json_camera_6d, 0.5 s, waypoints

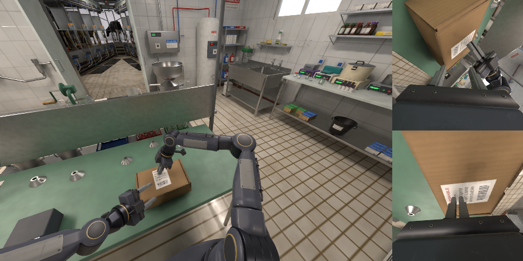R -196 219 701, -39 83 41, 42 55 -72, 6. L -195 268 565, 42 -12 90, -27 -96 0, 54. Base. Camera 1544, 0 -80 -61
{"right": {"position": [-0.196, 0.219, 0.701], "rotation": [0.823, 0.108, 0.557, 0.416, 0.554, -0.721], "gripper": 0.006}, "left": {"position": [-0.195, 0.268, 0.565], "rotation": [-0.866, 0.247, 0.434, -0.274, -0.962, 0.001], "gripper": 0.054}, "base": [0.000, 0.000, 0.000]}

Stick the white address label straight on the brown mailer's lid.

{"right": {"position": [-0.183, 0.243, 0.685], "rotation": [0.824, 0.106, 0.557, 0.416, 0.554, -0.721], "gripper": 0.008}, "left": {"position": [-0.259, 0.258, 0.519], "rotation": [-0.867, 0.246, 0.433, -0.271, -0.963, 0.004], "gripper": 0.070}, "base": [0.000, 0.000, 0.000]}
